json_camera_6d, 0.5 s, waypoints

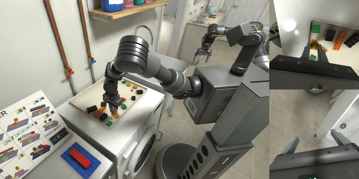R 588 -250 1270, -3 77 63, -99 7 -14, 110. L -128 131 863, -3 77 64, -80 -40 45, 25. Base. Camera 733, 3 -77 -63
{"right": {"position": [0.588, -0.250, 1.270], "rotation": [0.149, 0.630, -0.762, -0.988, 0.068, -0.137], "gripper": 0.110}, "left": {"position": [-0.128, 0.131, 0.863], "rotation": [-0.598, 0.496, -0.629, -0.801, -0.400, 0.446], "gripper": 0.025}, "base": [0.000, 0.000, 0.000]}

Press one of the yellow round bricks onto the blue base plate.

{"right": {"position": [0.588, -0.250, 1.269], "rotation": [0.149, 0.631, -0.762, -0.988, 0.068, -0.137], "gripper": 0.110}, "left": {"position": [-0.221, 0.241, 0.724], "rotation": [-0.564, 0.512, -0.648, -0.825, -0.380, 0.418], "gripper": 0.000}, "base": [0.000, 0.000, 0.000]}
